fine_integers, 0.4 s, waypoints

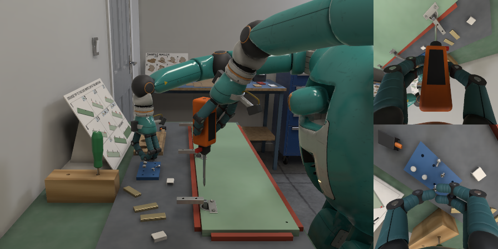R 612 -110 70, 1 0 -100, -69 72 -1, 0, tips 0 -9 129, 12 9 131, -12 6 129. L 440 142 251, 39 -36 -85, 67 74 -1, 35, tips 0 27 145, 12 -26 146, -12 -26 145. Base. Camera 498 859 461, -2 -96 -27, -100 2 1
61194,-11016,7017,-11719,29057,-57,0,0,-911,12912,1152,869,13051,-1151,579,12944,43977,14175,25098,9331,24327,-2789,3548,0,2652,14534,1151,-2620,14575,-1151,-2590,14537,0,0,0

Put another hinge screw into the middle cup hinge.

53180,-13935,9053,-18114,25630,64,0,0,-750,12804,1152,569,12904,-1151,568,12950,43931,14166,25173,9330,24329,-2781,2048,0,-411,13296,1152,-14,13575,-1152,-84,13633,2,-7,-1
